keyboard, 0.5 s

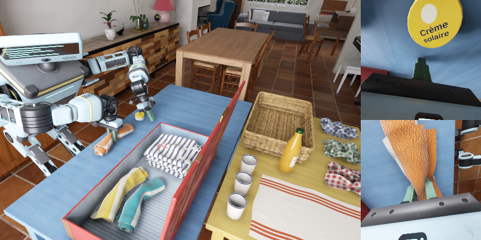R -318 721 930, -1 100 0, -91 -1 42, 20. L -136 721 1125, 37 91 -18, 44 0 90, 0. Base. Camera 740, 2 54 84, 100 -4 0

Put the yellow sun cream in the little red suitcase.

R> x4 L> a10 r4 w3 z71
